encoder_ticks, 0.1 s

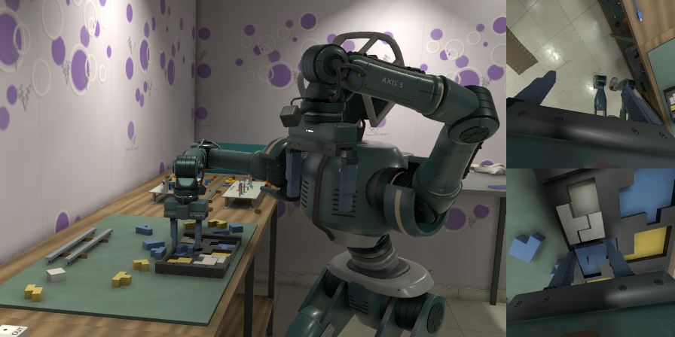R joints 86 83 -83 133 -88 93 8, 315 -320 40, 0 0 -100, -65 76 0, 52. L joints 144 36 -130 70 129 -102 19, 489 298 307, 0 0 -100, -7 -100 0, 110. Torso joints 261. Base. Camera 1152 890 499, -65 -74 -17, -75 66 3
3024,2997,1107,3558,1046,3102,2144,52,3683,2455,574,2839,3518,883,2261,110,261,0,0,2048

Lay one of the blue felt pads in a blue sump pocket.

3039,2995,1125,3556,1069,3125,2140,57,3733,2562,596,2978,3487,867,2171,110,261,0,0,2048
